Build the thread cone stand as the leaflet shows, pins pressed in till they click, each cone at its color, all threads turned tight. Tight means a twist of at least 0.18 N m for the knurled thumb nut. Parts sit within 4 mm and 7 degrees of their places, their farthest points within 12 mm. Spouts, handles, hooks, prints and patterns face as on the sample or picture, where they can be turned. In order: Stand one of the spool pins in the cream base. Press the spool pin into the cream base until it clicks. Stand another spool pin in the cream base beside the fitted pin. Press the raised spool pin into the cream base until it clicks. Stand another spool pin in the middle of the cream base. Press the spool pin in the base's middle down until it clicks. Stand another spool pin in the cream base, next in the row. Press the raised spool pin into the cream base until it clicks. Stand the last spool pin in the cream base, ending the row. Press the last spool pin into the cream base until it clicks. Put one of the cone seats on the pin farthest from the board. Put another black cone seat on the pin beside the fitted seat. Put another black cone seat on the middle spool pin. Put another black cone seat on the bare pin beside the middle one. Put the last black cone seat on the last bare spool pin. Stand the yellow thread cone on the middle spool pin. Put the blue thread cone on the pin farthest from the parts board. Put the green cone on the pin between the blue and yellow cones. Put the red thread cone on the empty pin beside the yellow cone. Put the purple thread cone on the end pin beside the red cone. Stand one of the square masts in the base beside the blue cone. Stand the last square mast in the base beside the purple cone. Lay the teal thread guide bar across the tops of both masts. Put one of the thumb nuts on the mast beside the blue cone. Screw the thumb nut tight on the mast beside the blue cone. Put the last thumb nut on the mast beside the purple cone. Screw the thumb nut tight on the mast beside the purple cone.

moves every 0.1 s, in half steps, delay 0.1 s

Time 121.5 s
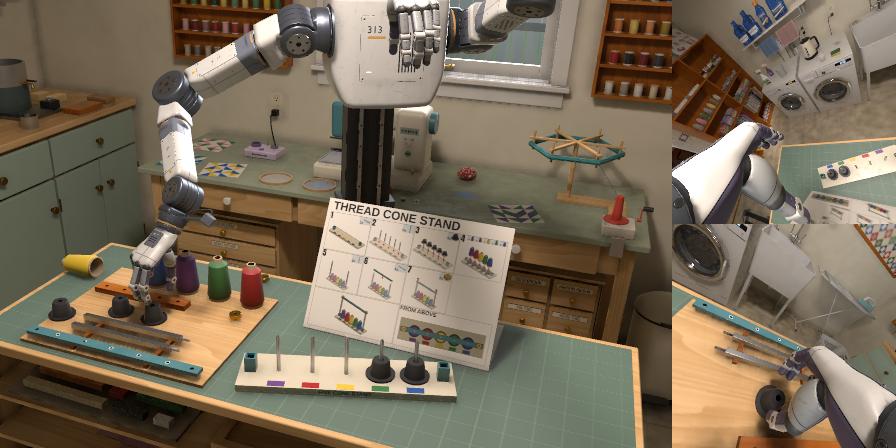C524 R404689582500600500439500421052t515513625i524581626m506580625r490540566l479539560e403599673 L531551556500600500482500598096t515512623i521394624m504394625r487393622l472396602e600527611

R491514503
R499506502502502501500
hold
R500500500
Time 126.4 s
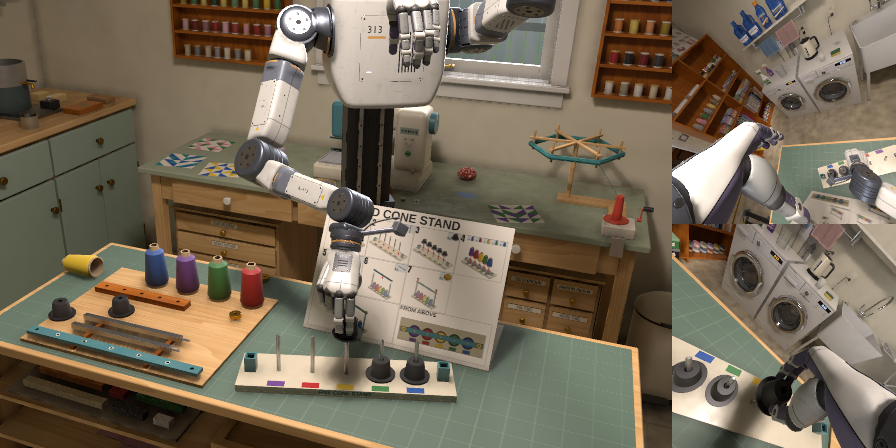C524 R509675533500600500482500402030t515522625i524568626m506567625r490543556l478541551e460626622 L531551556500600500482500598096t515512623i521394624m504394625r487393622l472396602e600527611

hold
hold
hold
R498504499502500497500
R498510496502500494500
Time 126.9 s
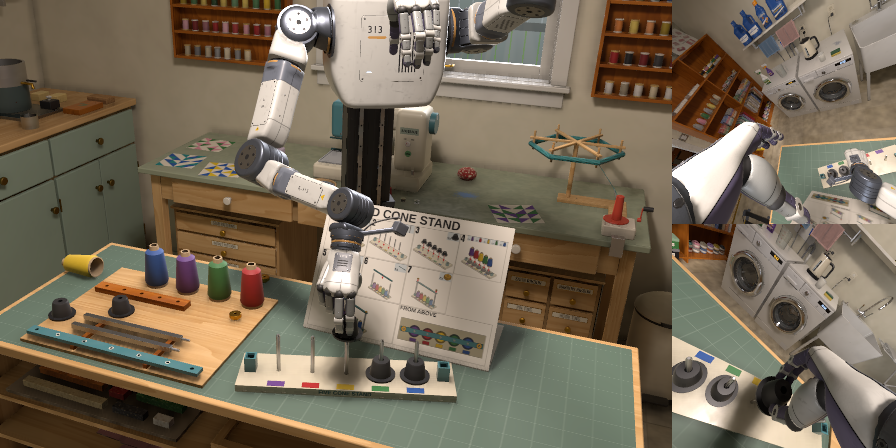C524 R509675533500600500482500402030t515522625i524568626m506567625r490543556l478541551e460626622 L531551556500600500482500598096t515512623i521394624m504394625r487393622l472396602e600527611

R499514497
R501518498
R500530500
R500544500
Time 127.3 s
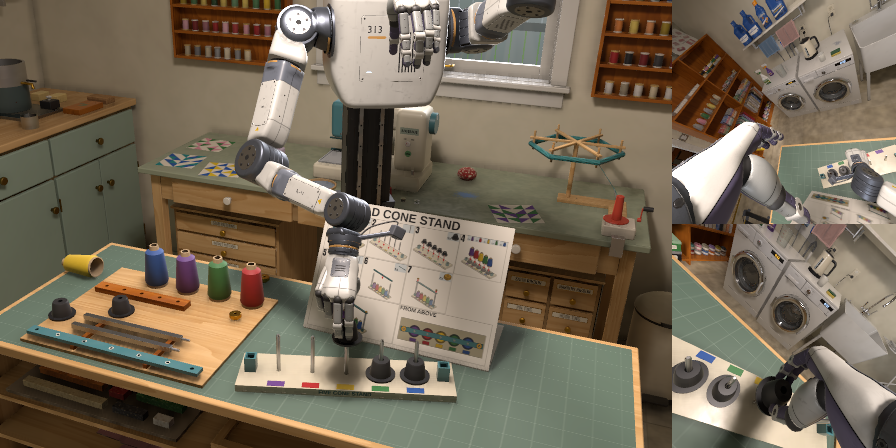C524 R509678532503600500482501402030t515522625i524568626m506567625r490543556l478541551e460626622 L531551556500600500482500598096t515512623i521394624m504394625r487393622l472396602e600527611

R500560500
R500568500
R502560501
R500546500i498488497m500495499e511500498
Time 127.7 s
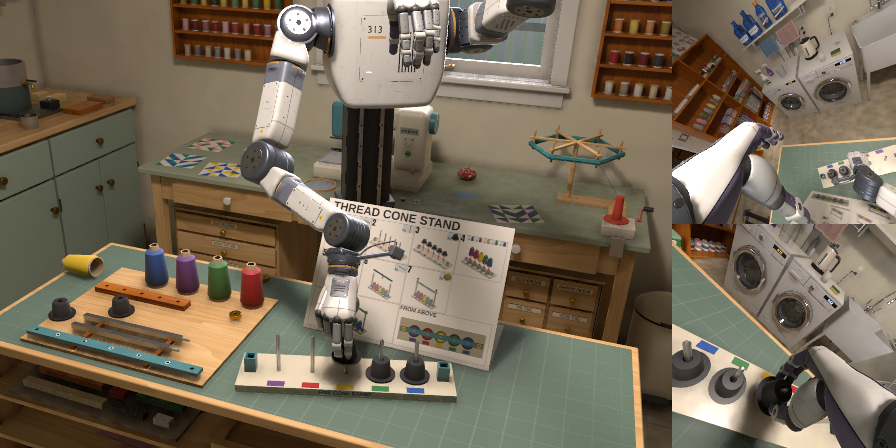C524 R509690532503600501482501402030t515522625i524568626m506567625r490543556l478541551e464628623 L531551556500600500482500598096t515512623i521394624m504394625r487393622l472396602e600527611

R500532500
R500522500
hold
hold
